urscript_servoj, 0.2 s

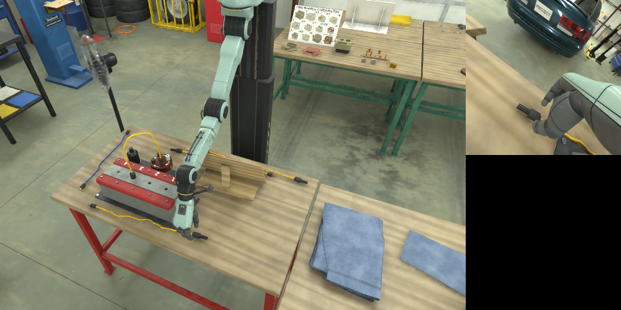R joints -5 45 36 7 -51 -2, 808 105 42, -14 9 -99, 99 11 -13, 23, tips 20 27 149, 20 86 150, 8 52 90, -13 48 80. Torso joints 750. Base. Camera 1439 591 1186, -67 -31 -67, -41 91 -2
servoj([-0.0801, 0.7790, 0.6266, 0.1283, -0.8915, -0.0382])
rq_move(203)
set_thumb([0.020, 0.027, 0.149])
set_index([0.020, 0.086, 0.150])
set_middle([0.008, 0.052, 0.090])
set_ring([-0.013, 0.048, 0.080])
set_torso([0.750])
set_base([0.000, 0.000, 0.0000])

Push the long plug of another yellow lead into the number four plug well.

servoj([-0.0873, 0.7962, 0.5422, 0.1148, -0.8259, -0.0258])
rq_move(204)
set_base([0.000, 0.000, 0.0001])
